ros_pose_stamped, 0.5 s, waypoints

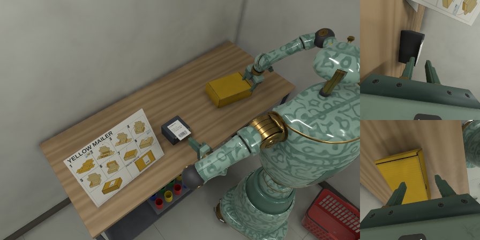R 507 -93 942, 21 7 -98, -98 1 -21, 74. L 329 380 887, 97 22 -13, 12 4 99, 28. Base. Camera -287 770 2057, 53 -28 -80, -45 -89 1
right_pose: {position: {x: 0.5066, y: -0.0926, z: 0.9417}, orientation: {x: -0.701, y: 0.705, z: -0.051, w: 0.099}}
right_gripper: {position: 0.0745}
left_pose: {position: {x: 0.3293, y: 0.3803, z: 0.8870}, orientation: {x: 0.464, y: 0.590, z: 0.514, w: 0.415}}
left_gripper: {position: 0.0284}
base: {forward: 0.0000, left: 0.0000, turn_left: 0.000}

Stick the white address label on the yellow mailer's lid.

right_pose: {position: {x: 0.5067, y: -0.0925, z: 0.9416}, orientation: {x: -0.701, y: 0.705, z: -0.051, w: 0.099}}
left_pose: {position: {x: 0.3780, y: 0.3895, z: 0.8783}, orientation: {x: 0.462, y: 0.592, z: 0.513, w: 0.415}}
